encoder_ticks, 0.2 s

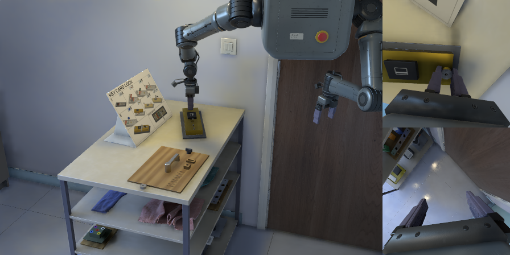R joints -34 6 -20 124 33 -82 127, 235 -176 107, 9 7 -99, 63 -78 1, 94. L joints 49 50 -80 54 -58 -8 1, 464 486 55, 0 0 -100, 100 2 0, 25. Torso joints 607. Base. Camera -1853 307 1040, 90 7 -43, 7 -100 -1
1661,2117,1821,3453,2426,1118,3496,94,2611,2616,1137,2667,1393,1962,2058,25,607,0,0,2048

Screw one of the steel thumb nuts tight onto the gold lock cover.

1661,2118,1820,3453,2427,1117,3497,94,2646,2620,1062,2677,1416,1994,1784,23,607,0,0,2048
